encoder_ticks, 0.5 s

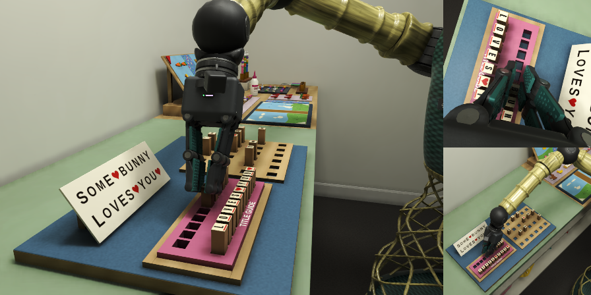R joints 111 6 66 81 -65 -48 1, 815 257 846, 16 39 -90, 91 -42 -2, 15. Torso joints 462. Camera 866 703 1036, -16 -94 -30, -99 16 1
3308,2121,2795,2971,1313,1503,2063,15,462

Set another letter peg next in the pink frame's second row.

3308,2121,2795,2971,1314,1504,2063,26,462
